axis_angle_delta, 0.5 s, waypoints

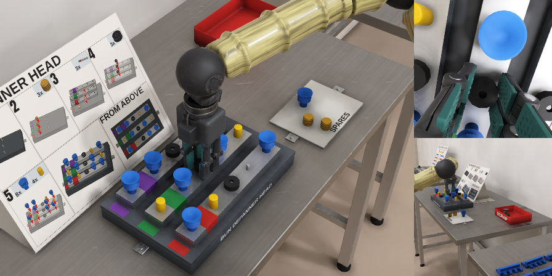R 686 -173 934, 0 0 -100, -95 31 0, 27. Base. Camera 343 642 1871, 27 -66 -70, -93 -38 0

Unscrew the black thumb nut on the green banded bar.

position: 0.0 -0.1 0.1; rotation: 0.00 0.00 1.00 59.5; gripper: 1.7
base: 0.0 0.0 0.0
